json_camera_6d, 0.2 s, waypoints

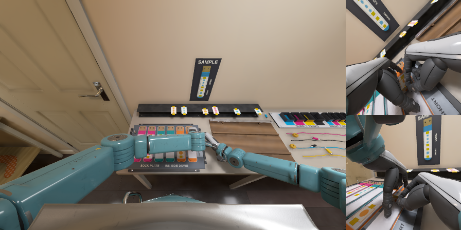R 122 153 659, -80 29 53, -5 -90 43, 0, tips 15 39 124, 17 49 124, 7 45 63. L 109 147 671, 0 64 77, 0 77 -64, 66, tips 15 9 123, 15 -101 125, 7 -43 74. Base. Head 0 50. Camera 629, 0 -64 -77
{"right": {"position": [0.122, 0.153, 0.659], "rotation": [-0.602, -0.312, -0.735, -0.052, -0.904, 0.425], "gripper": 0.000, "thumb": [0.015, 0.039, 0.124], "index": [0.017, 0.049, 0.124], "middle": [0.007, 0.045, 0.063]}, "left": {"position": [0.109, 0.147, 0.671], "rotation": [1.000, -0.001, 0.000, 0.001, 0.767, -0.641], "gripper": 0.066, "thumb": [0.015, 0.009, 0.123], "index": [0.015, -0.101, 0.125], "middle": [0.007, -0.043, 0.074]}, "base": [0.000, 0.000, 0.000], "head": [0.001, 0.872]}

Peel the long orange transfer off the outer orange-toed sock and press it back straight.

{"right": {"position": [0.123, 0.152, 0.659], "rotation": [-0.602, -0.312, -0.735, -0.052, -0.903, 0.426], "gripper": 0.000, "thumb": [0.015, 0.052, 0.119], "index": [0.019, 0.038, 0.120], "middle": [0.007, 0.045, 0.063]}, "left": {"position": [0.108, 0.151, 0.675], "rotation": [1.000, 0.000, 0.002, 0.001, 0.768, -0.641], "gripper": 0.051, "thumb": [0.017, 0.004, 0.125], "index": [0.016, -0.100, 0.125], "middle": [0.007, -0.043, 0.074]}, "base": [0.000, 0.000, 0.000], "head": [0.000, 0.871]}
